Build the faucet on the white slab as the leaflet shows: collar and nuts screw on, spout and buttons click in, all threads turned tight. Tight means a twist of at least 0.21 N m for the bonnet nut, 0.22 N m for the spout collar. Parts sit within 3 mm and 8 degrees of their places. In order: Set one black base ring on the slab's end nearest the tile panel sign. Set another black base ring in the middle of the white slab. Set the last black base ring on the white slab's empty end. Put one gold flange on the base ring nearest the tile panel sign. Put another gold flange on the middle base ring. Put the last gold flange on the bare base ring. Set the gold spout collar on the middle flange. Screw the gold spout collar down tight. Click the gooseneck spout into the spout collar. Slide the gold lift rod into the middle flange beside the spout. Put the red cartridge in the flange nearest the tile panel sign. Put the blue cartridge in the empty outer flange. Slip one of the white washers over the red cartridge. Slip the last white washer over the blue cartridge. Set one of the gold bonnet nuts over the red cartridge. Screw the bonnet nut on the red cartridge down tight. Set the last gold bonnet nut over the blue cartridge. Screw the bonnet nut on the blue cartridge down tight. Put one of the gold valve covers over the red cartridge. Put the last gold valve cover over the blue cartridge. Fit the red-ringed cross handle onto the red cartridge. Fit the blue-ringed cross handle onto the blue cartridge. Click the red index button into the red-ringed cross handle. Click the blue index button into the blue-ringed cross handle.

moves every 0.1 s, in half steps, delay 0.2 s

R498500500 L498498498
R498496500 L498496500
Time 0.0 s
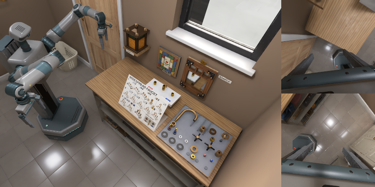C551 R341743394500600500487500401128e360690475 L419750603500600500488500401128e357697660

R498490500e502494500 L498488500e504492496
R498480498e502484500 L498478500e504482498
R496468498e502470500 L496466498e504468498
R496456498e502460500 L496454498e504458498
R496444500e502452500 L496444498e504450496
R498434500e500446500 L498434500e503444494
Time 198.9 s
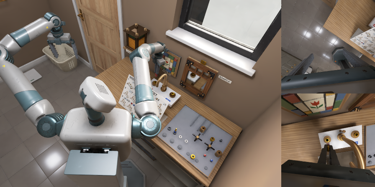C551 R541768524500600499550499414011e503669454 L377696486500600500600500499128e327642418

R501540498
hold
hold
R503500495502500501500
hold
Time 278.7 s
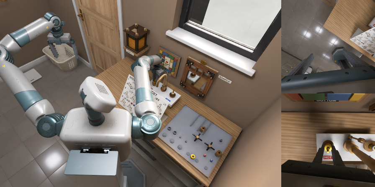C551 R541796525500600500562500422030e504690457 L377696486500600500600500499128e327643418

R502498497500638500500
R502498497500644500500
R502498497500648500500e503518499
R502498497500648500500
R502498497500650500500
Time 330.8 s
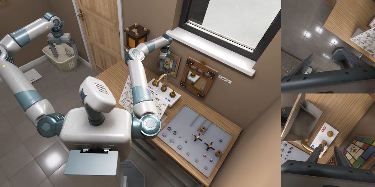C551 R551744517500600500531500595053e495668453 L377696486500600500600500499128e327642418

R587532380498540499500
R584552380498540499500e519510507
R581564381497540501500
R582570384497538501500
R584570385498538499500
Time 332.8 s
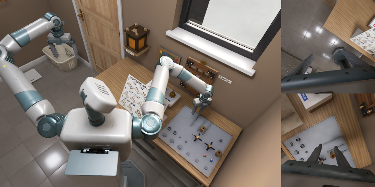C551 R618786431500600500598500519053e544685454 L377696486500600500600500499128e328643418

R562568423501526498500
R539564449501518498500
R519552474
R507532488
hold
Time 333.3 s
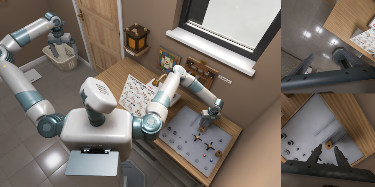C551 R632800413499600500600501498053e563697446 L378696486500600500600500499128e328643418

hold
hold
hold
hold
R498498499
R496496500
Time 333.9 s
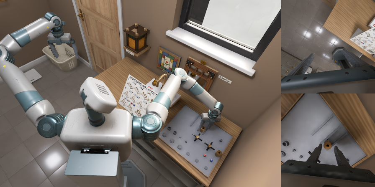C551 R633805412500600500600500496053e565700445 L378696486500600500600500499128e328643418

hold
hold
R498498499
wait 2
R498518499
R498536499
R498552499
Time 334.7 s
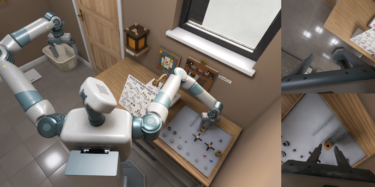C551 R632804412500600500600500496053e564700446 L378696486500600500600500499128e328643418

R499552497
R499536497
R499518497
hold
hold
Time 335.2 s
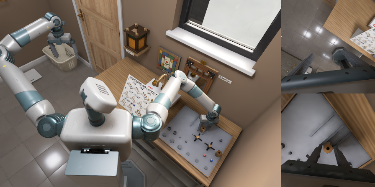C551 R632813413500600500600500496053e565705445 L378696486500600500600500499128e328643418

hold
R498498499500500500460
R498498499500500500460
R498498499500500500460
R499498497500500500490
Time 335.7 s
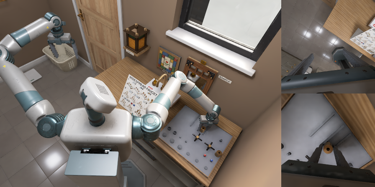C551 R632814412500600500600500496038e565706445 L378696486500600500600500499128e328643418

R498484499500500500490
R496458502500500500490
R485434517500480500500
R466424535500448500500
R448422557500414500500
R436424573500392500500
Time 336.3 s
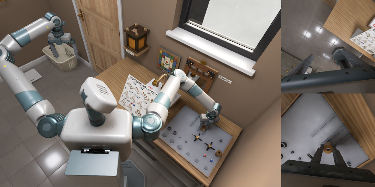C551 R631808414500600500600500501038e564703446 L378696486500600500600500499128e328643418

R430424581500382500500
R427424584499378502500e397444533
R425422586499376502500
R425420586500376500500
R425422586500376500500
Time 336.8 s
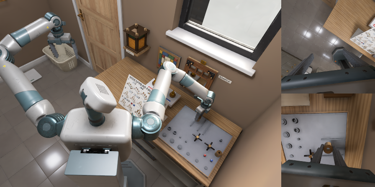C551 R618791431500600500568500574038e544691454 L378696486500600500600500499128e328642418

R424422587502376501500
R424422587499376502500
R425422586499376502500
R427422587500376500500e415442496
R427422587502376501500
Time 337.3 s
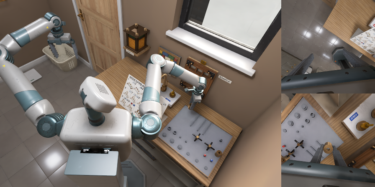C551 R605778446500600500498500600038e528682456 L377696486500600500600500499128e327642418

R427422587502376501500
R425420586501376503500
R425422586500376500500
R427422587500378500500
R427422587500378500500
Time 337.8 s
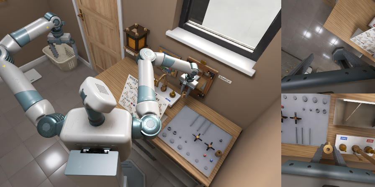C551 R590763464500600500424500565038e511671455 L377696486500600500600500499128e327643418

R427422587500376500500
R427422587501376503500e463450479
R427422587501376503500e471450479
R428422585501376503500
R428422585502376501500
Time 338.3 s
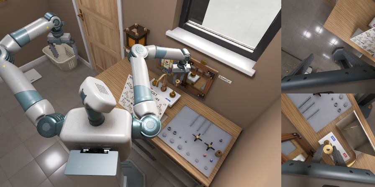C551 R576748482500600500401500486038e499661452 L377696486500600500600500499128e327643418

R428432585502376501500
R428446585500378500500
R427470587500378500500
R427498587502378501500
R428528585502376501500
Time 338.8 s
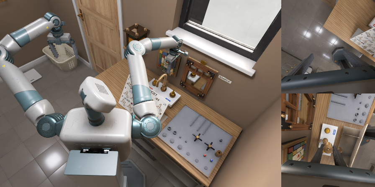C551 R562735499500600499445500417038e495653448 L377696486500600500600500499128e327642418

R429556583502378501500
R432580583502380501500
R433598581502384501500
R443616568502400501500
R459630547502428501500
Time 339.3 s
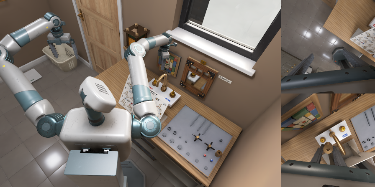C551 R547743516501600499525499403038e495657450 L377696486500600500600500499128e327642418

R476638527502458501500
R489636510502480501500
R497618501
R502586497
R502554497
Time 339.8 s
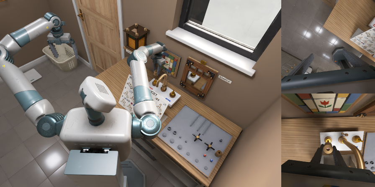C551 R540769525500600500561500421038e499673454 L377696486500600500600500499128e327642418

hold
hold
hold
hold
hold
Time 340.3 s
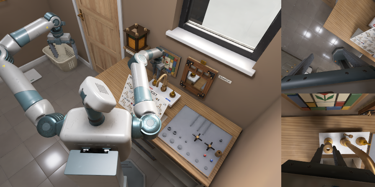C551 R540778525500600500562500421038e499680456 L377696486500600500600500499128e327642418

hold
R505498496
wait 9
R502510497
R502522497
R502532497
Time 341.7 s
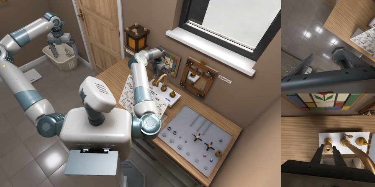C551 R541778525500600500562500421038e500680456 L377696486500600500600500499128e327642418

R502534497
R501536498
R502534497500502500500
R501526498500516500500
R502516497500532500500
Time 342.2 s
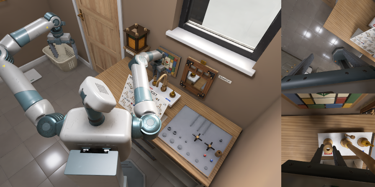C551 R541784525500600500562500421038e500684456 L377696486500600500600500499128e327642418

R502512497502546501500
R500510496502548501500
R502506497500536500500
hold
R501498498500508500500
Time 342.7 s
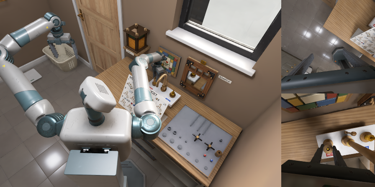C551 R541788525500600500545500410038e501688456 L377696486500600500600500499128e327642418

hold
hold
R502510497
R502520497
R502524497
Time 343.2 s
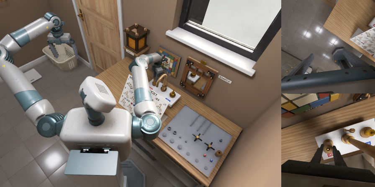C551 R541789525500600500536500407038e501689456 L377696486500600500600500499128e327642418

R502520497
R502516497
R502514497
R500510496
hold
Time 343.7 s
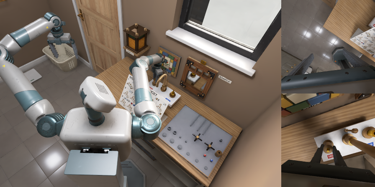C551 R541793525500600500536500407038e502691457 L377696486500600500600500499128e327642418

hold
R502500497
hold
hold
R502500497500500500515
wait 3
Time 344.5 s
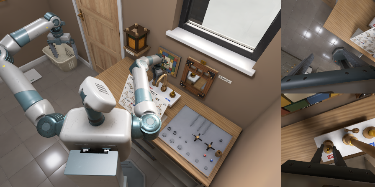C551 R541794525500600500536500407043e502692457 L377696486500600500600500499128e327642418

R502480497
R502446497
R501400498e493438496
R501352498e491408492
R501322494500504500500
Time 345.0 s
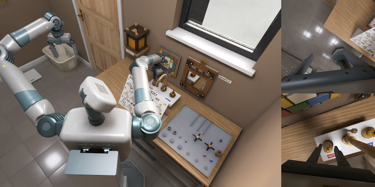C551 R541791525500600500536500407053e501691457 L377696486500600500600500499128e327642418

R508308486500512500500
R521318466500534500500
R541340441499566502500
R555368419499596502500
R566398405499614502500
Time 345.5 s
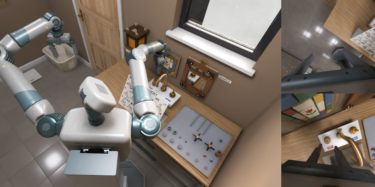C551 R543754521500600501522500403053e496665452 L377696486500600500600500499128e327642418

R568426399499620502500
R568452399500622500500
R570476400498622499500
R570498400498622499500
R571516398497622501500
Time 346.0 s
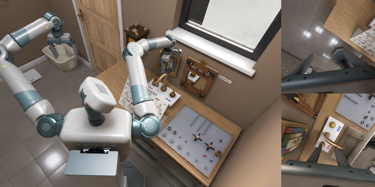C551 R554740504500600501453501412053e493655448 L377696486500600500600500499128e327642418

R571530398499622502500
R571538398500622500500
R571542398498622499500e524526515
R571544398498622499500
R571542398498622499500
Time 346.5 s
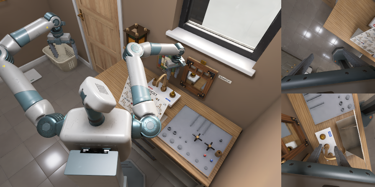C551 R568744485500600501403500476053e493657449 L377696486500600500600500499128e327643418

R571544398500620500500
R572544396500620500500
R571544398500622500500
R571544398498622499500
R571544398498622499500e563534516
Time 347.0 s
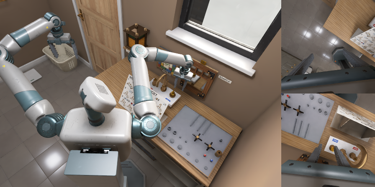C551 R581753465500600501417499555053e500662452 L377696486500600500600500499128e327643418

R569544397498622499500e571536514
R569542397500622500500
R569542397500622500500
R569544397500622500500
R570544400500622500500
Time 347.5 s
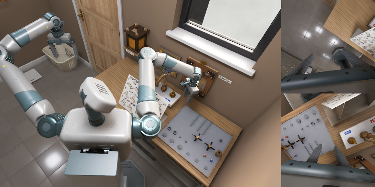C551 R594762446500600500485500599053e513668455 L377696486500600500600500499128e327643418

R568544399498620499500
R568542399498620499500
R569544397498622499500e601538490
R569544397500622500500
R569544397500622500500
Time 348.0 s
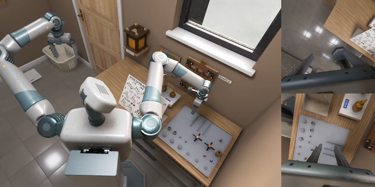C551 R608770426500600500563500578053e531676455 L377696486500600500600500499128e327643418

R568542399500622500500
R570542400498622499500
R568542399498622499500
R568542399499622497500
R568544399501622498500
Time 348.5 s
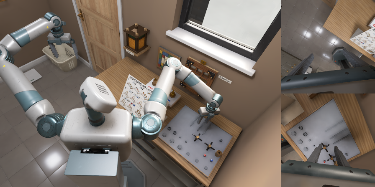C551 R621779406499600500600501505053e553683451 L378696486500600500600500499128e327642418

R568542399501622498500
R568542399501622498500
R566542398500622500500
R566542398500622500500
R566540398500622500500
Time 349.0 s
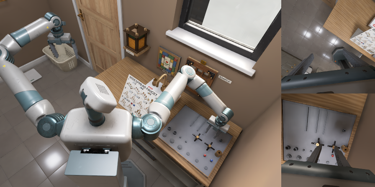C551 R634788387500600500571500430053e574690440 L378696486500600500600500499128e327642418

R567536400498622499500
R556528415499602497500
R535516444499568497500
hold
hold
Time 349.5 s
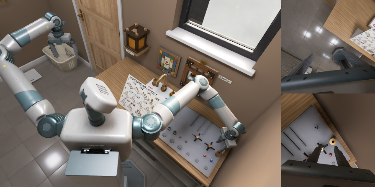C551 R647796368499600500500500400053e593696425 L378696486500600500600500499128e328643418

hold
R498496499500500500500
hold
R499498497
R500502496500502500500
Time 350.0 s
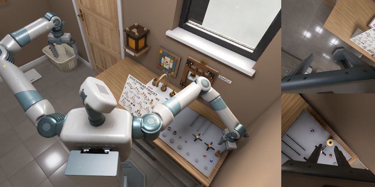C551 R648797366500600500491500400053e595696423 L378696486500600500600500499128e328643418

R506520487500512500500
R512540477500524500500
R512546477500524500500
R508538484
R503522495
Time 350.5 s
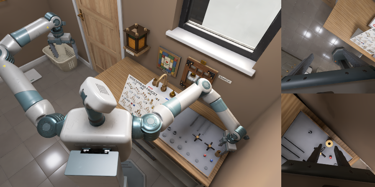C551 R649800364500600500484500401053e596698421 L378696486500600500600500499128e328642418

hold
hold
hold
hold
hold
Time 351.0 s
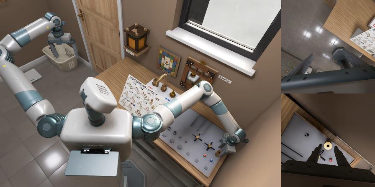C551 R650804363500600500479500402053e598700419 L378696486500600500600500499128e328643418

hold
hold
R495498497
hold
R494498499
hold
